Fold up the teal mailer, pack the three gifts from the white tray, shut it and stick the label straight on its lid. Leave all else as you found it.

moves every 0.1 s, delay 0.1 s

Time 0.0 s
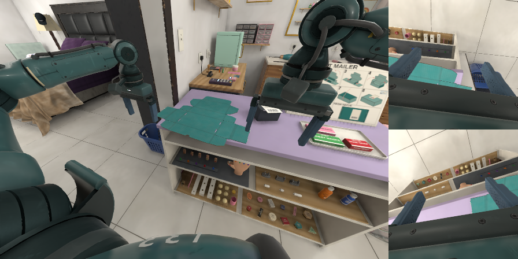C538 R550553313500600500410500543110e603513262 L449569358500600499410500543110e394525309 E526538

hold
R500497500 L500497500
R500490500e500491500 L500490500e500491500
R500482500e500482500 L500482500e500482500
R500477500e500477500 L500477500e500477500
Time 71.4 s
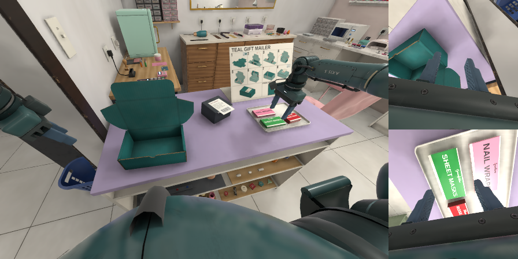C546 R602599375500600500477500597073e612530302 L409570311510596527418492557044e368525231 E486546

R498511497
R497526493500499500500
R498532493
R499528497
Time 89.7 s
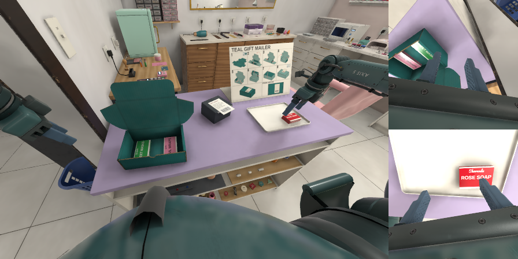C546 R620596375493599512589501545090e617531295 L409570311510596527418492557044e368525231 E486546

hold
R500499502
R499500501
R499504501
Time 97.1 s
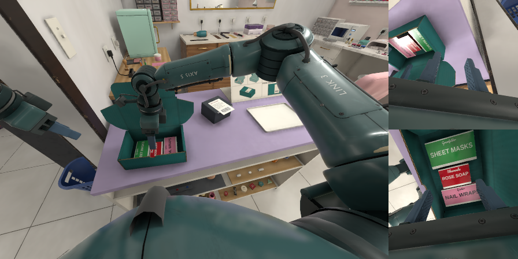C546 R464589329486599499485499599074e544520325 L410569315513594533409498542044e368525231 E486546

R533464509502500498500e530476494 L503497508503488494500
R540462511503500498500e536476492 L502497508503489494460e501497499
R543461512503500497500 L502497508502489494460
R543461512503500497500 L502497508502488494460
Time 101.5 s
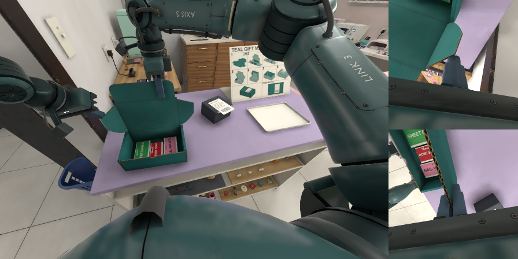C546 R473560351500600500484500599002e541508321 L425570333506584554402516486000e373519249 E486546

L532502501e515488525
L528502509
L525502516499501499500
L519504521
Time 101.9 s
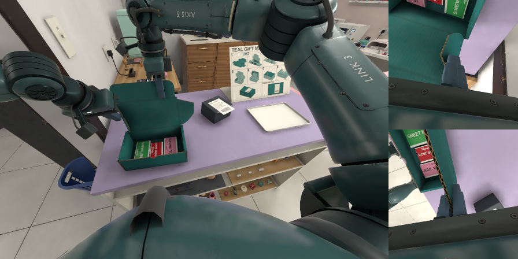C546 R473560351500600500485500599002e541508321 L437571334504585552402514486000e378516257 E486546

L512504523
R499500499 L505502516
hold
L499500501
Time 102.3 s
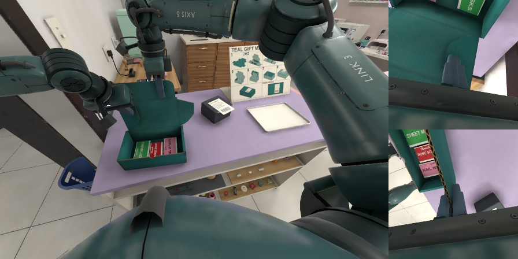C546 R473560351500600500486500599002e541508320 L443572342505586551402514486000e384516265 E486546

hold
hold
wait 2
L496485488497500500500
R500500500500499500533 L492473477494503501500
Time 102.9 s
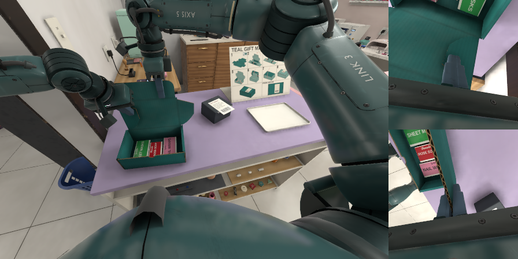C546 R473560351500600500486500599002e541508320 L442572342506586551402514486000e383516265 E486546

L489474480493513504500
R504500501 L486482489492523508500e496494490
R524497504 L484488496492530511500e499496496
R544494506 L483489498493533512540e501497500
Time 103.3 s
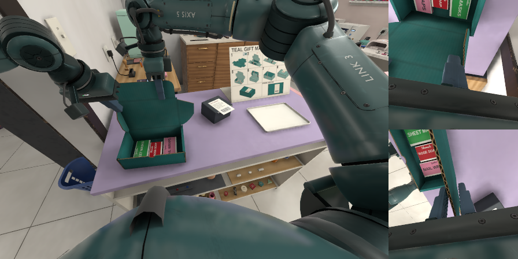C546 R475560351500600500485500599029e545508321 L437562335509592539401506509000e381512259 E486546

R548494505501498500500 L482490499493533513540
R541496503503493501500 L481491500493533513540
R530499500508483502500 L482493502493534512536
R521500498513474503500 L486494505493534511500
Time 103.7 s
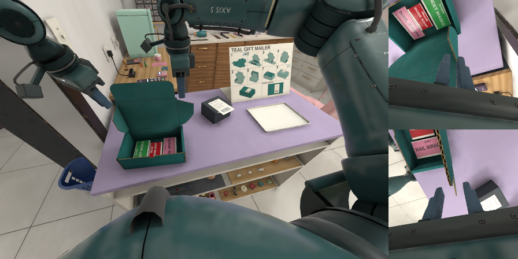C546 R492558353499600503481497598035e560507321 L430558334508596526414494550017e381512260 E486546

R516500496515470503500 L491497508492534509500
R516501496515469503465 L495500510491534508500e516498519
R515503496515469504500 L498503511491534507500e519498521
R513504496516468503500e538509488 L502503512492533506500e521500523
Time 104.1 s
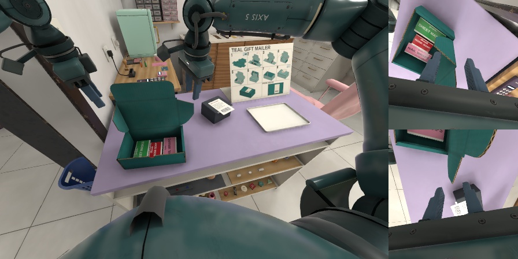C546 R501559351487596523439474575026e582509317 L426557338504600508456494590044e389512269 E486546

R511506499517469499500 L511504512494525504500e520501521
R508508502517472495500 L520506510497513502500e519500518
R505511505518474492500 L535508509499505501500
R503513508520474490500 L546509508500502500460
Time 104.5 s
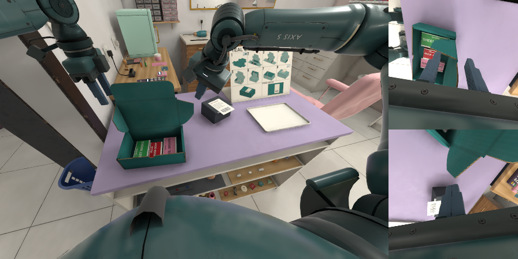C546 R505561350476590537415462537000e590512314 L430558342501600500485500599044e395512276 E486546

R502514509520474490500 L533505505501500500460
R502513508519476490500 L511501503501499500461
R500508505512485494500 L500500503
L499500503500500500500
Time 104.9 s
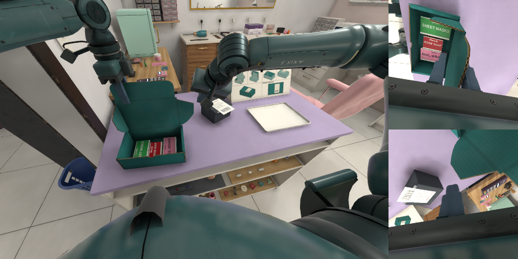C546 R506567354471580553404473488000e595516313 L443560345500600500486500599017e402513282 E486546

hold
R500500500500500500500
hold
hold
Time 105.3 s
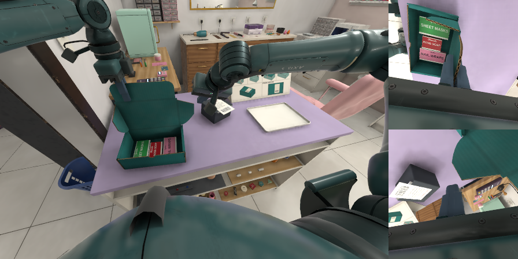C546 R506568355471579554404474486000e595516312 L443561345500600500486500599003e403513282 E486546

R495504514501502500500
R488508527
R476508524501501500500e473499515
R470505512e469496514
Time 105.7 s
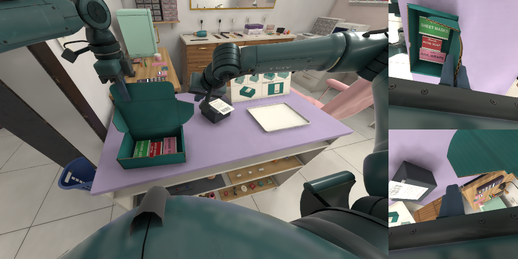C546 R501570362472578555404474488000e588517316 L443561345500600500486500599002e403513282 E486546

R482502497e484498507
R501501486e503498498
R512498476499500499500 L500500500
R511498469499500496500
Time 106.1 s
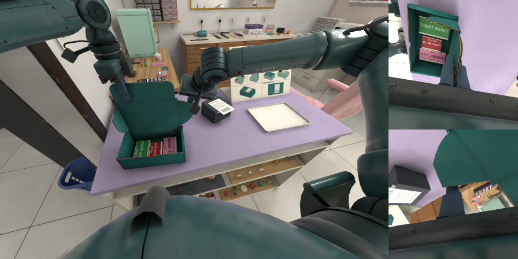C546 R497571359472578555404475488000e585516318 L443561345500600500486500599002e403513282 E486546

R502498466498499494500
R492499466496499493500
R479500468496499493500
R469500473496499495500
